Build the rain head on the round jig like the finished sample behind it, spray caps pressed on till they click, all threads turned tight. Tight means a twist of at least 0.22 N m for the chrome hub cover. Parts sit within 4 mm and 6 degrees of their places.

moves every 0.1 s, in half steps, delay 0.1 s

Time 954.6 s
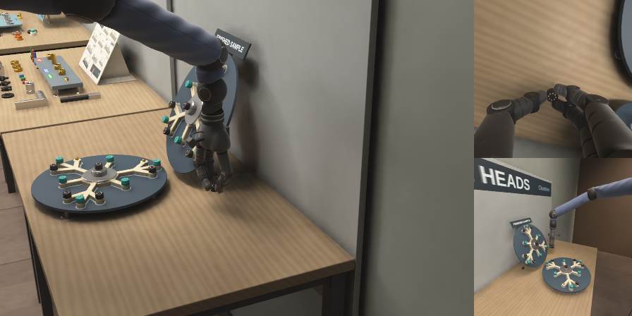C523 R478684649499600503436497577008t500479675i515511677m485508677e424544565

R373480482
R376476509502500502500
R387476545e502496502
R411478581501500504500e518498542
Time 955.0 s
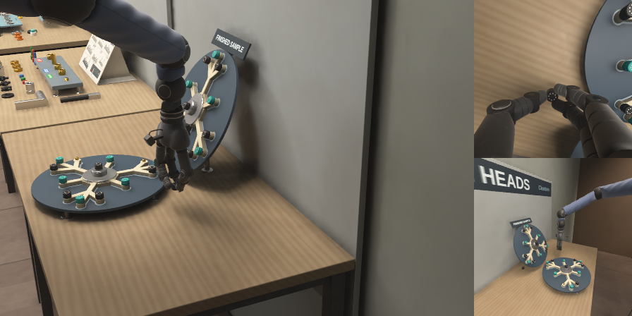C523 R452680648499600504436496577008t500479675i515511677m485508677e421542555

R432480607e530502575
R449482618
R456482622
R456480622502498502500
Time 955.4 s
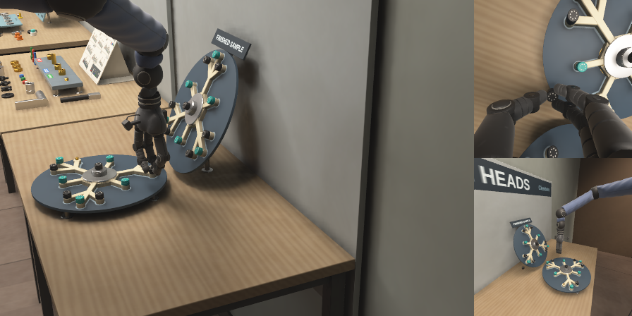C523 R439676670497600504436495577008t500479675i515511677m485508677e427543573

R456478620e525504603
R458480620e522500608
R462484611
R465494595502500500500
